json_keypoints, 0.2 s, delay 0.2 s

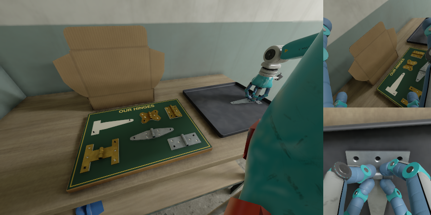R 139 -762 20, 0 0 -100, -19 98 0, 12, tips 0 -11 121, 13 0 121, 0 14 122, -14 0 122. L 378 83 460, 30 -94 -17, -86 -35 37, 126, tips 0 73 123, 73 0 123, 0 -73 123, -73 0 123. Base. Head -47 38. Camera 135 -63 360, 54 -57 -62, -73 -68 0
{"right": {"points": [138.7, -762.6, 139.5, 141.8, -777.7, 19.4, 135.8, -746.4, 19.6], "thumb": [0.0, -11.2, 120.8], "index": [13.3, 0.0, 121.4], "middle": [0.0, 14.1, 121.7], "ring": [-14.0, 0.0, 121.6]}, "left": {"points": [341.9, 195.6, 479.9, 315.3, 57.8, 486.3, 441.6, 108.5, 432.9], "thumb": [0.0, 72.7, 123.1], "index": [72.8, 0.0, 123.1], "middle": [0.0, -72.8, 123.1], "ring": [-72.8, 0.0, 123.1]}, "base": [0.0, 0.0, 0.000], "head": [-0.818, 0.666]}

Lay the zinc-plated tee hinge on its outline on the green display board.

{"right": {"points": [138.6, -762.8, 167.1, 140.7, -772.1, 47.1, 136.9, -752.4, 47.1], "thumb": [0.0, 8.3, 107.3], "index": [-16.7, 0.0, 97.4], "middle": [0.0, -16.4, 98.2], "ring": [16.5, 0.0, 98.1]}, "left": {"points": [341.8, 195.9, 480.0, 315.2, 58.1, 486.3, 441.5, 108.7, 433.1]}}
